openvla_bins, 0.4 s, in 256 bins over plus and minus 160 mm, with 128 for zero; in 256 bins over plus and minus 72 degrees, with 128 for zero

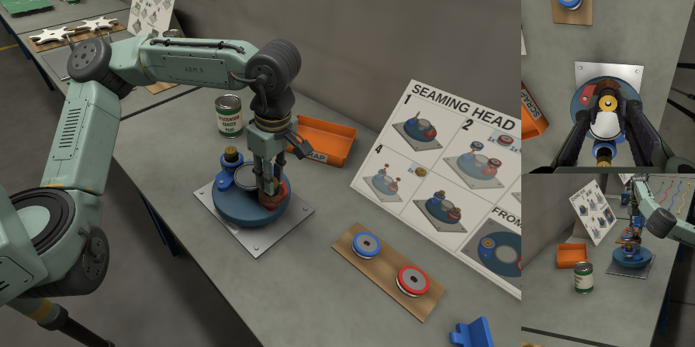R 23 12 612, 2 70 72, -71 51 -48, 28. Base. Camera 596, -2 -70 -72

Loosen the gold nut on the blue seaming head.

128 128 128 128 128 128 86 128 128 128
